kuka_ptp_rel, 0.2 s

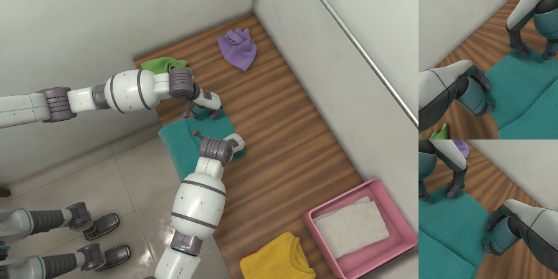R joints 60 20 -60 80 32 -70 39, 756 1 38, -19 -2 -98, 96 19 -19, 39, tips 21 28 153, 29 87 155, 6 88 155. L joints 42 21 -25 84 27 -76 9, 753 182 38, -19 2 -98, -96 21 19, 38, tips 22 -29 153, 29 -87 154, 6 -87 155. Torso joints 536. Base. Camera 562 -269 1148, 14 30 -94, 90 -43 0

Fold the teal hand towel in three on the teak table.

R: PTP_REL {A1 0.01, A2 -0.53, A3 0.33, A4 -1.40, A5 -2.20, A6 2.75, A7 0.52}
L: PTP_REL {A1 0.49, A2 -0.33, A3 -0.02, A4 -1.24, A5 -1.05, A6 2.90, A7 -0.52}
L: GRIP(38.0)
